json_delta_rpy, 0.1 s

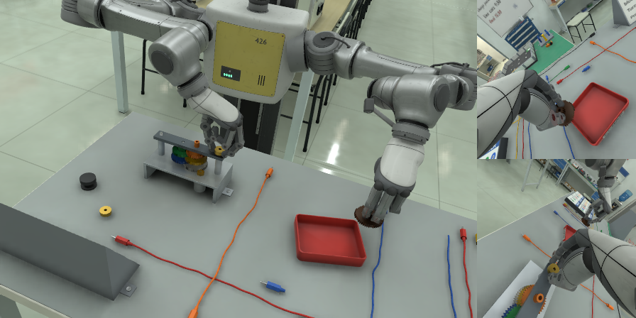R 596 64 124, 0 -1 -100, -2 100 -1, 16, tips 16 35 134, 26 67 135, 7 66 135, -11 44 64. L 673 403 129, 0 0 -100, -100 10 0, 9, tips 16 -36 134, 26 -63 136, 7 -61 136, -11 -46 63. Camera 1287 244 648, -78 -15 -61, -27 96 11

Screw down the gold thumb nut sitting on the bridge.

{"right": {"position": {"x": 0.9, "y": -0.5, "z": 0.0}, "rotation": {"roll": 0.2, "pitch": 0.0, "yaw": -9.8}, "grip": 0.01, "ring": {"ring_x": 0.0, "ring_y": 0.2, "ring_z": -1.8}}, "left": {"position": {"x": 0.0, "y": -0.1, "z": 0.0}, "grip": 0.00}}
